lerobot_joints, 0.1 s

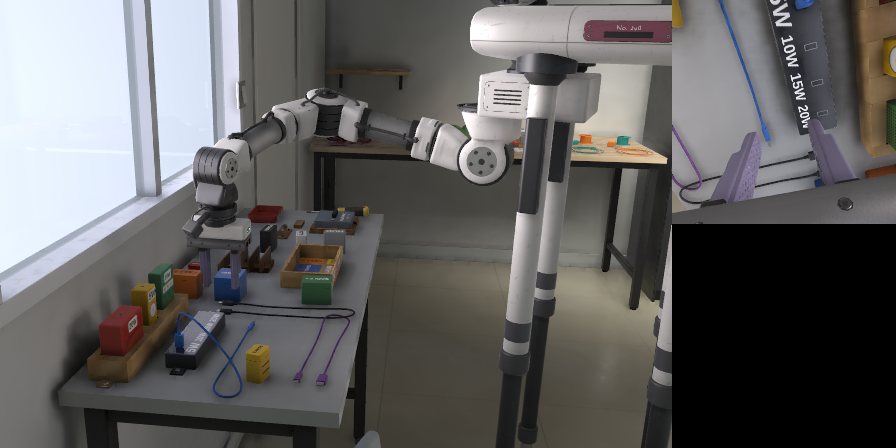R joints -5 104 -102 88 103 -82 -17, 627 410 941, 3 -6 -100, 95 30 1, 44. Torso joints 667. Base. Camera -95 1400 1400, 42 -86 -27, -90 -44 1
{"j1.pos": -5.5, "j2.pos": 103.6, "j3.pos": -102.2, "j4.pos": 87.5, "j5.pos": 102.7, "j6.pos": -82.2, "j7.pos": -17.1, "grip.pos": 40, "t1.pos": 667.3, "forward.pos": 0.0, "left.pos": 0.0, "turn_left.pos": 0.0}

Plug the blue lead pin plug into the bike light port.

{"j1.pos": -9.2, "j2.pos": 105.8, "j3.pos": -106.5, "j4.pos": 87.0, "j5.pos": 103.4, "j6.pos": -87.7, "j7.pos": -15.4, "grip.pos": 40, "t1.pos": 666.2, "forward.pos": -0.1, "left.pos": -0.2, "turn_left.pos": 0.0}
